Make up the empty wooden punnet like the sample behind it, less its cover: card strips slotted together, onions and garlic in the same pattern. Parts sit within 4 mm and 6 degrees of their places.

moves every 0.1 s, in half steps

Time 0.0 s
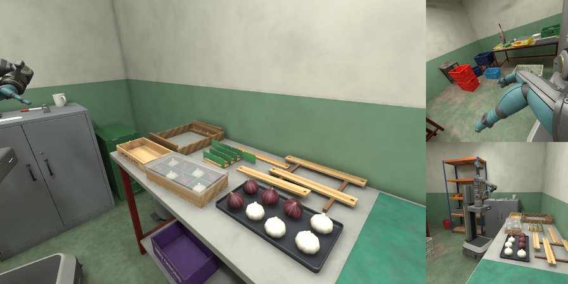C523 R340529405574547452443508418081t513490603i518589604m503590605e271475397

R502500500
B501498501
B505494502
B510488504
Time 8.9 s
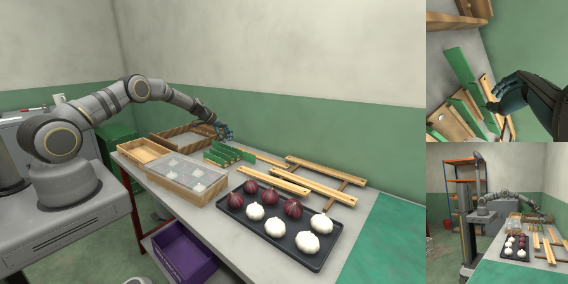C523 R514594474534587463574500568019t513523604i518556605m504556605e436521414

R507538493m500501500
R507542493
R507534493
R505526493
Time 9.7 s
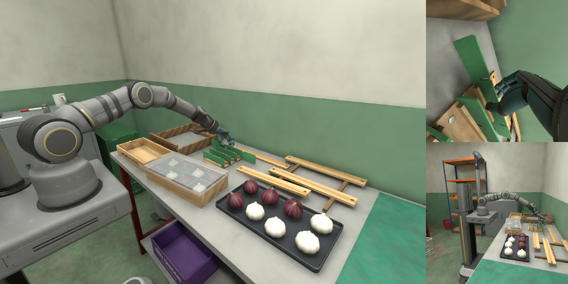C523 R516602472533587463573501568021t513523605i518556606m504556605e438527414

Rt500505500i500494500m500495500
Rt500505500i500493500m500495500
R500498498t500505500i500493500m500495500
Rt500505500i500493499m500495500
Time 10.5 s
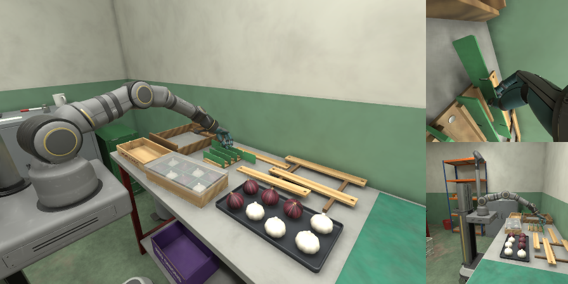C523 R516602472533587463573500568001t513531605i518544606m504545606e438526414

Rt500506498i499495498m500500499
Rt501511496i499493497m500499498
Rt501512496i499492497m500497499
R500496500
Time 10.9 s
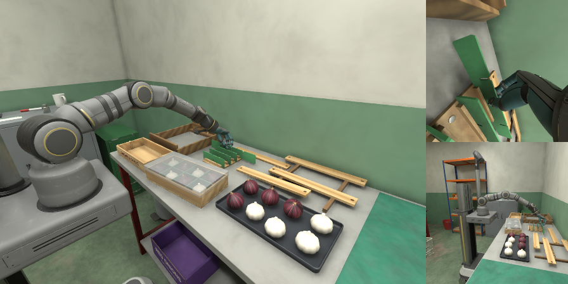C523 R516602472533587463573501568000t513533604i517544605m503545605e438526414

R500480500
R500456500
R500424498
R494400497
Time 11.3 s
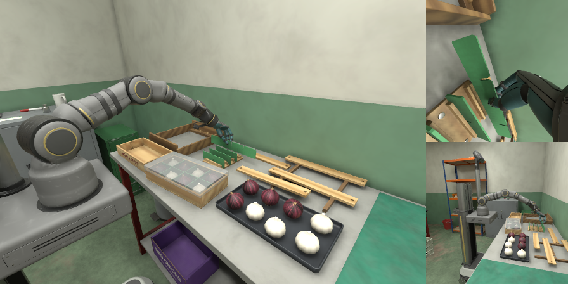C523 R516593472534587463573500568000t513533604i517544605m503545605e437522413

R466402498
R431420501
R398452504500500498500
R380476505e431432491
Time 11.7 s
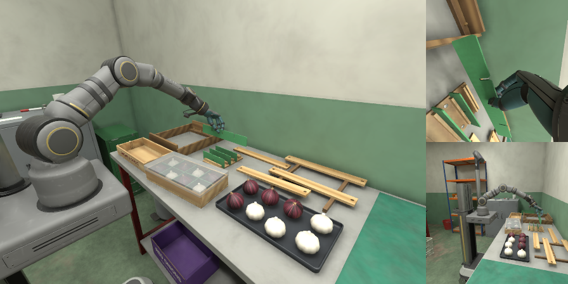C523 R505581473534587464573500568000t513533604i517544605m503545605e430508411

R369492505502498498500
R368498505
R368500505
R368502505500500500500
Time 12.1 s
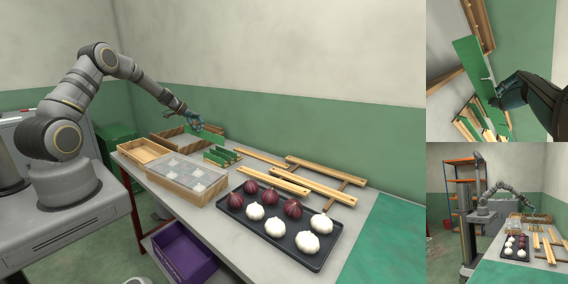C523 R479580474536587465572498569000t513533604i517544605m503545605e417499409

R368502505
R368502505500498498500
R368500503
R368500503
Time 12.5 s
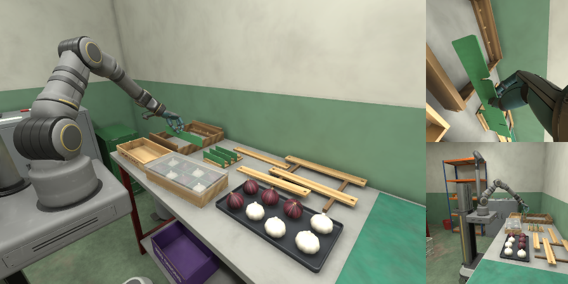C523 R455580475537586466572497570000t513533604i517544605m503545605e406495408

R369500505502500500500
R369502505
R369502505502498498500
R370504503
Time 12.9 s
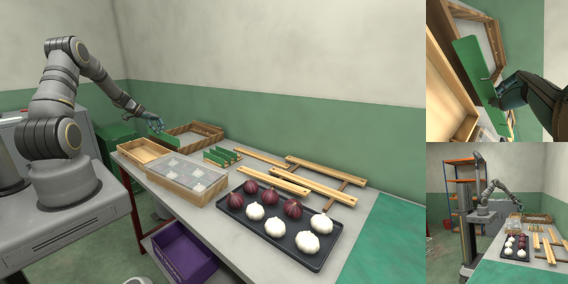C523 R434580476538587467571496570000t513533604i517544605m503545605e397494407

R378508504
R388514504
R410524504500500500500
R433530501
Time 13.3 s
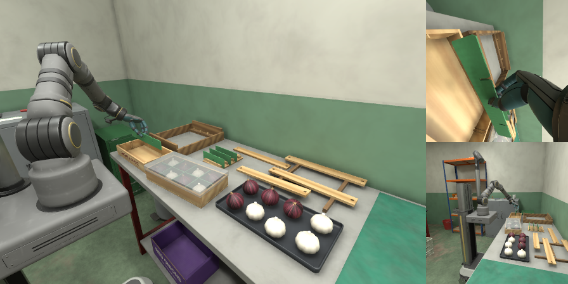C523 R411584477539586468571495570000t513533604i517544605m503545605e390497408

R462530500
R482526499
R494518499
R500508500502498500500
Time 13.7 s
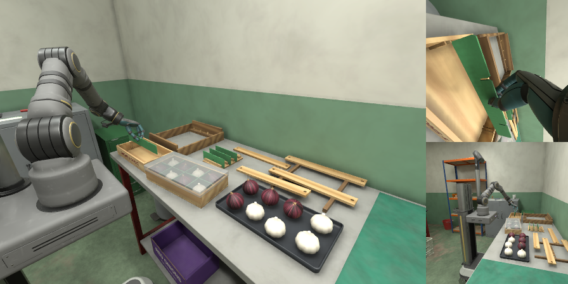C523 R407588477539586468571495570000t513533604i517544605m503545605e387500410

hold
hold
Rt501509497m500497498
hold
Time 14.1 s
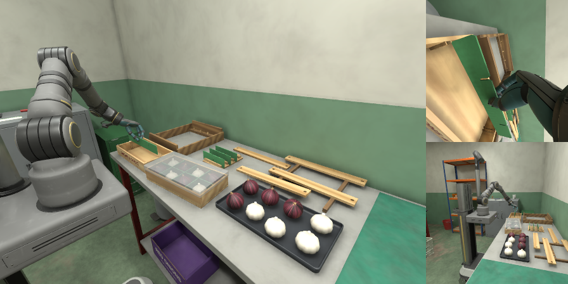C523 R407588477539587469570494571000t513533604i517544605m503545605e387500410

hold
R504504503500502500500
R503508507500502498500
R505512507
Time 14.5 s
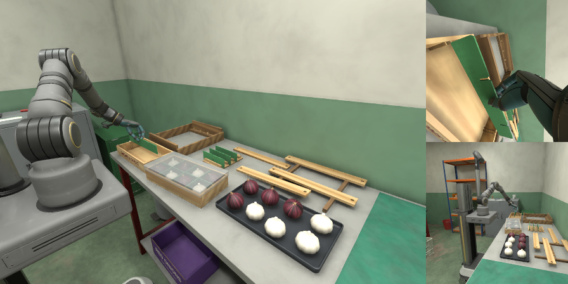C523 R408589478539586468571494570000t513533604i517544605m503545604e387501411

R503510507498502498500
hold
hold
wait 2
R502500498502500500500
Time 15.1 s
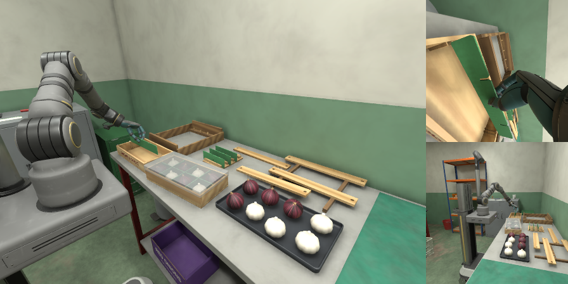C523 R408590478540586467571493570000t513533604i517544605m503545604e386503412

R502500498504498503500
R502502498
R502504500503498505500
R502508500
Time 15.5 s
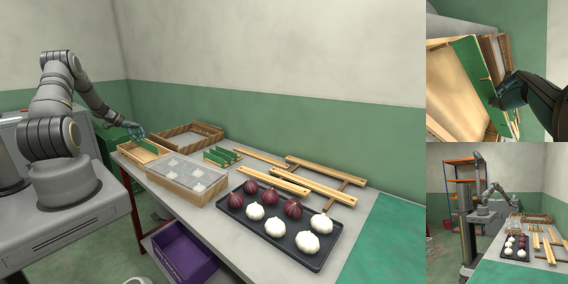C523 R408591478539587469571493570000t513533604i517544605m503545604e387502412

R502510500
R502512498
R502512498
R502510498
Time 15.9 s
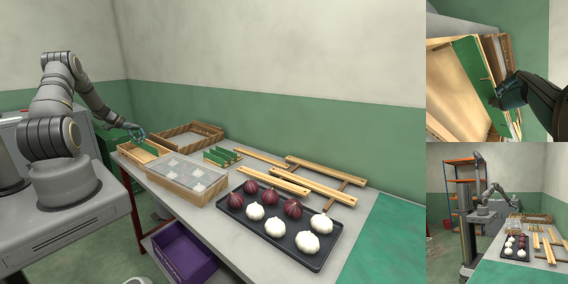C523 R408593478538587470571493570000t513533604i517544605m503545604e387503412

hold
hold
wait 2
R502502498
hold
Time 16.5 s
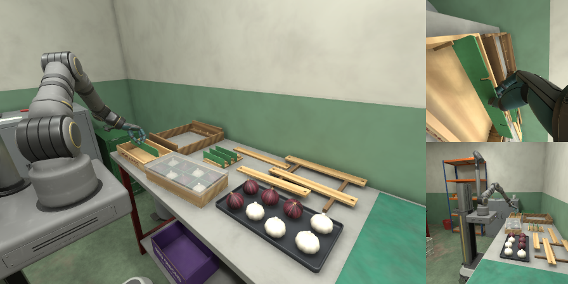C523 R408594478538587470571493570000t513533604i517544605m503545604e386503413

R502504498500500502500
R502506500
R500510500
R500510500
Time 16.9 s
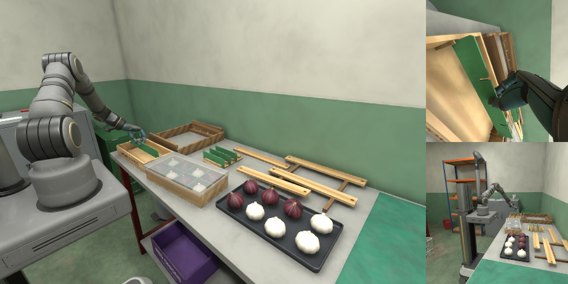C523 R408595478537588470571494570000t513533604i517544605m503545604e387504413

R500512498
R502512498
R502512498
R502512500
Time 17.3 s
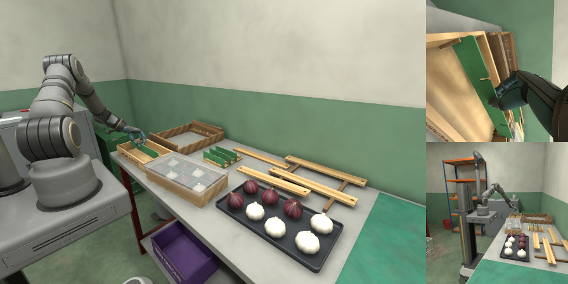C523 R408597478537588470571494570000t513533604i517544605m503545604e386505414

R502512500
R502512500
R502512500
R502512498
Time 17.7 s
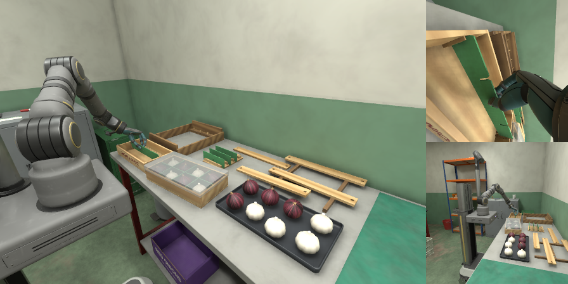C523 R408600478537588470571494570000t513533604i517544605m503545604e386506415

R502512498
R500512498
R500512500
R500512500
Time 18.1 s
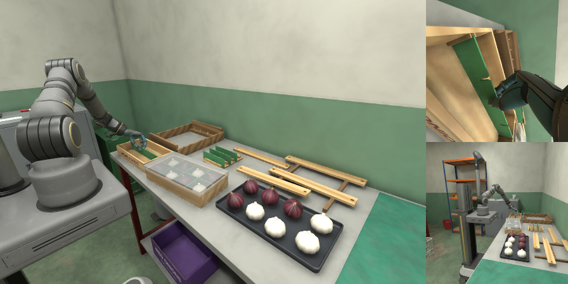C523 R408602478537588470571494570000t513533604i517544605m503545604e385508416

R502510500
hold
hold
R502500498
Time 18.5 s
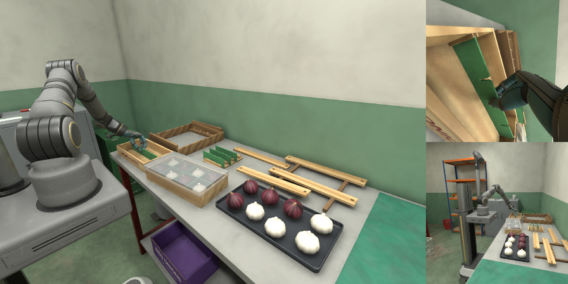C523 R408603479537588470571494570000t512533604i517543605m503545604e385508416

hold
R502500498
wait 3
Rt501505499i500496499m500499500
Rt499500500i500499500m500499500
Rt500499500i500501500m500501500
Rt500499500i500502500m500502500
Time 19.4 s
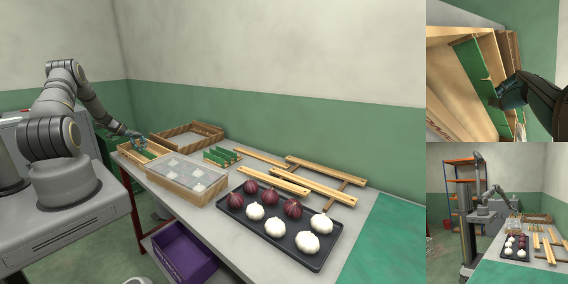C523 R408603479537588470571494570000t512532605i518544606m503545605e385508416

Rt500498500i500503500m500503500
Rt500497500i500503500m500503500
Rt501495499i500507499m500505500
Rt501497500i500506500
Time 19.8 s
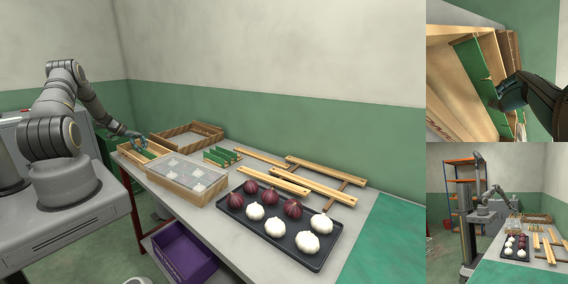C523 R408603478537588470571494570008t512528605i517548605m503549604e385508416

Ri500504500m500503501
hold
R502488498
R502472498
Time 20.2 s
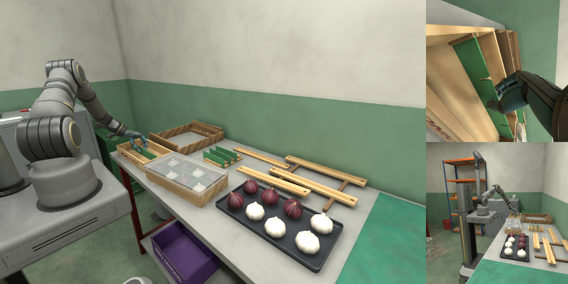C523 R408603478537588470571494570013t512527605i517552605m503552605e385508416

R502446498
R504418499
R527412494501500506500
R569428487506502515500
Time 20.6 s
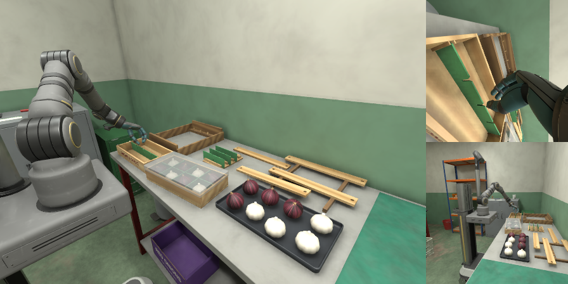C523 R409591478537588470571495570013t512527605i517552605m503552605e388501411

R604456481508502524500
R624476476507502530500
R628488474507504534500
R630494475504504535500
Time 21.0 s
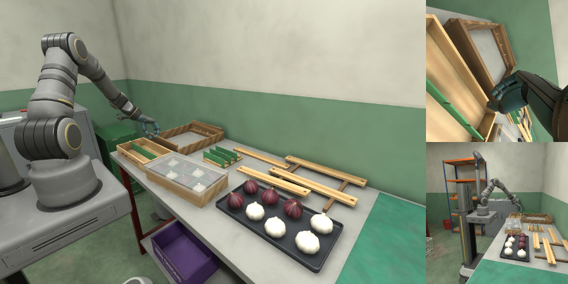C523 R428585474521594473572504569013t512527605i517552605m503552605e399491404

R630496475504506535500
R630496475507506534500
R630496473507506534500
R630496473509506532500
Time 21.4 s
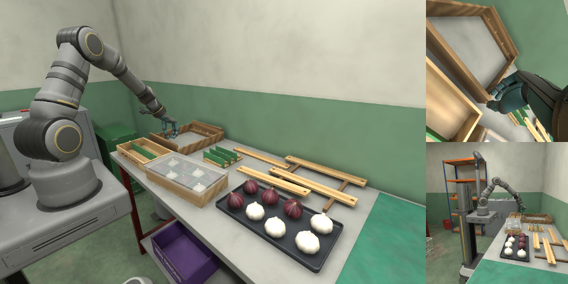C523 R451585470499597476572517567013t512527605i517552605m503552605e414489400

R630498473509508530500
R630498473512508528500
R628498470514508525500
R629498468521508522500
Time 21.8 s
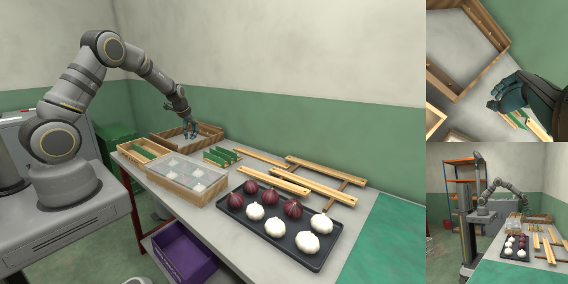C523 R473584466480597483572526565013t512527605i517552605m503552605e431493396

R627500468526508516500
R627500468533508511500
R621500469538506506500
R615502468540506503500
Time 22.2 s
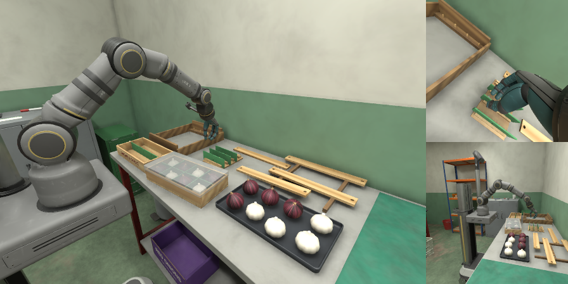C523 R495584461472596502573520566013t512527605i517552605m503552605e446499387

R606506471540504501500
R600512472538504502500
R585522477530502503500
R559534483520502503500
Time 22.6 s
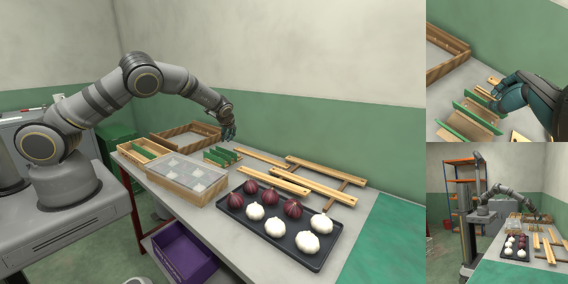C523 R513586457470592525574506567013t512527605i517552605m503552605e458510376

R534538491512500502500
R515534496
R504522499
hold
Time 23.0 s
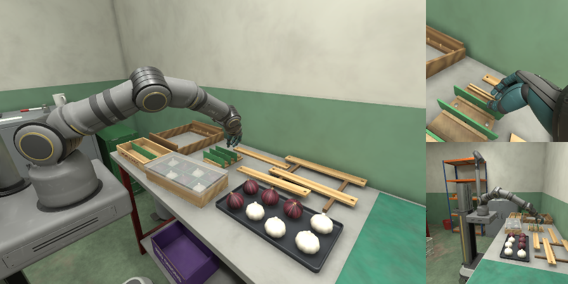C523 R517592456469591529574503567013t512527605i517552605m503552605e462518374

R498504500
hold
hold
hold
hold
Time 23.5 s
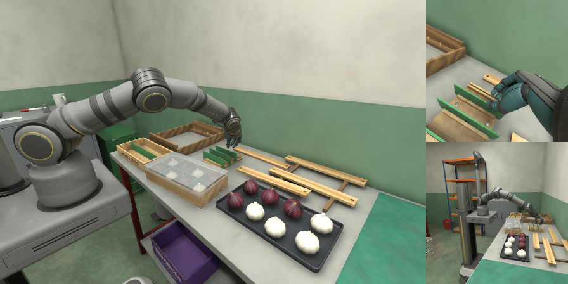C523 R517593456470591529574503567013t512527605i517552605m503552605e462518374

R497510504
R493524507
R490536509
R491538507
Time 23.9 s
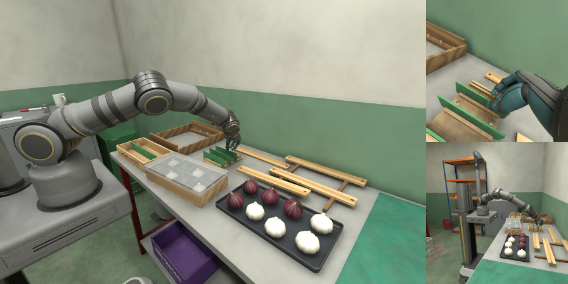C523 R516597457470591529574503567013t512527605i517552605m503552605e462519375

R495532505
R497524504
hold
R498504502
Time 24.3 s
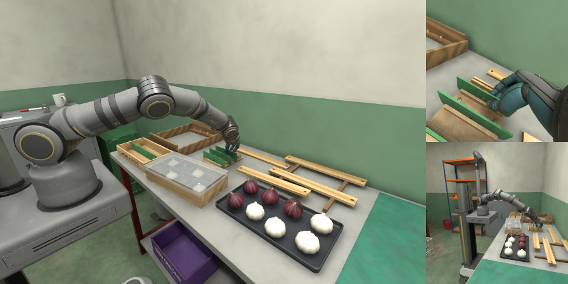C523 R515601458470591529574503567013t512527605i517552605m503552605e463522375

hold
Rt500507500i500495500m500494500
hold
Rt500507500i500494500m500494500
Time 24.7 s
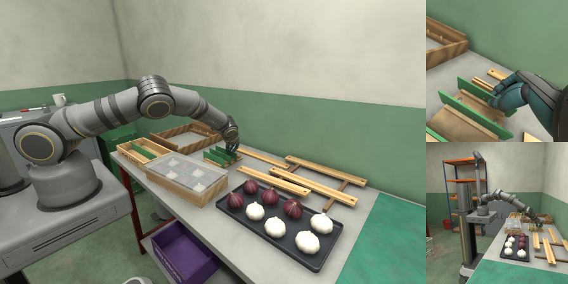C523 R515601458470591529574503567003t513532605i518548606m503547606e463522375

Rt500506500i500494500m501494500
R500490500t500503499m501499499
R500472500t501507497i500496498m500498498
R496442499t501512494i500494496m500497497
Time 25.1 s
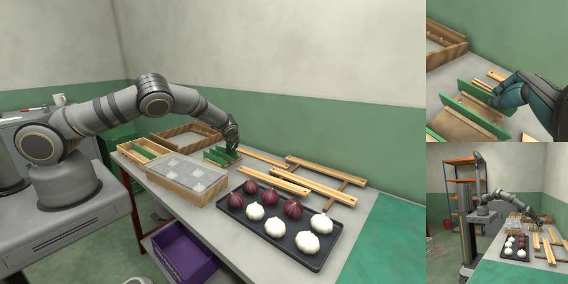C523 R515598458470591529574503567000t513533605i518545606m503546605e463521375

R491412503500496500500t502515494i499493496m500495498
R470402509500488500500
R438414518502474500500t501512496i499492497
R411438526502464500500e485464479
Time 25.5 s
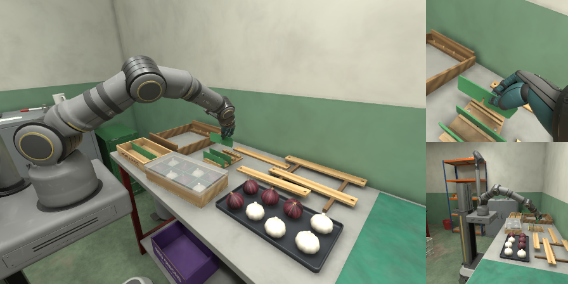C523 R510584459468591527569503572000t513535604i517546605m503545605e459511374

R398464530502458500500t501512495
R393482533502454500500
R393494533504454501500
R391498533504454501500
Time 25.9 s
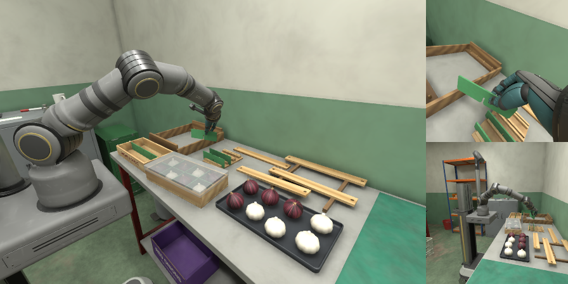C523 R489579466461590518544501590000t513535604i517546605m503545605e458508372

R391500533502454500500
R391500533502454500500
R393500533502454500500
R393500533504456503500
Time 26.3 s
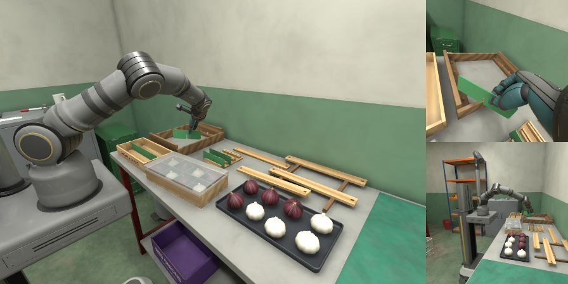C523 R469580471458590508517500599000t513535604i517546605m503545605e458509374

R391500533504456503500
R391500535504454501500
R391498533502454500500
R391498533502454500500
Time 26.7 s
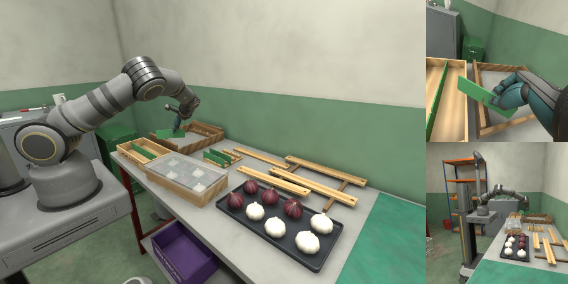C523 R452580476457590499492498600000t513535604i517546605m503545605e457511381

R391500533502456500500
R389500533504456501500
R391500533504456501500
R391500533502454500500
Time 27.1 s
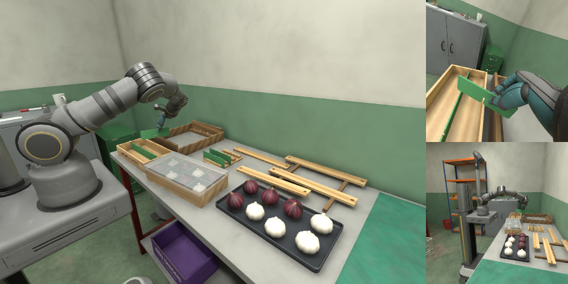C523 R429580483459590487461496592000t513535604i517546605m503545605e454515390

R391502533502454500500
R394508531502456500500
R398514530504460501500
R415526525504466501500
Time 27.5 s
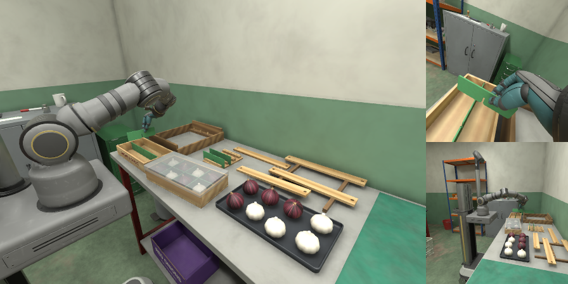C523 R413581488463590478440495580000t513535604i517546605m503545605e448520403

R434536520502474500500
R458540511502484500500
R479534507500492500500
R494522501
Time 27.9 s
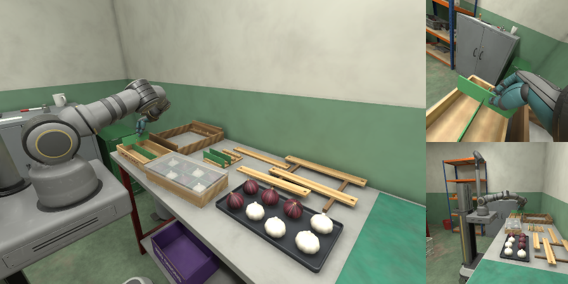C523 R403588491466590474430494572000t513535604i517546605m503545605e443527410

R500512498500498500500
hold
hold
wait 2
R500498498502500502500
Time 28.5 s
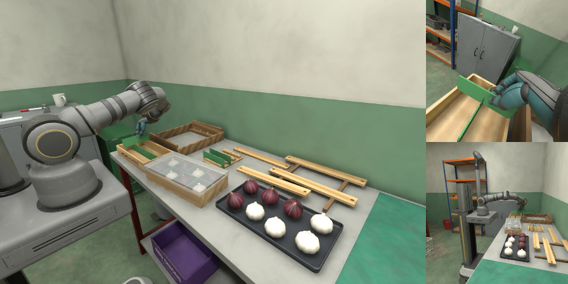C523 R403589490466591474430494571000t513535604i517546605m503545605e443528411

R500500498504500503500
R501502496506500503500
R501502496506500503500t501511496m501495497
R499504496503500505500
